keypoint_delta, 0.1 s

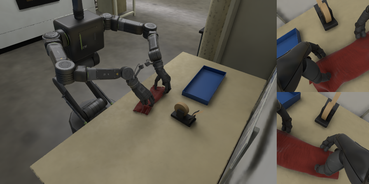R 52 753 809, 12 97 20, 77 3 -63, 50, tips 15 14 124, 23 80 126, 6 77 124, -10 40 66, -22 39 60. L 143 759 920, -18 97 -15, -78 -5 63, 52, tips 15 -13 124, 24 -80 125, 6 -81 125, -10 -40 66, -21 -39 59. Base. Camera 1592, 0 64 76, 100 0 0

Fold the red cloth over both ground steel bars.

R507508495489497507496503502t501500500i500500500m500508503r500501500l500500500 L507503495499499502492502507t500500500i500500500m501500500r500500501l500500500 B500500500
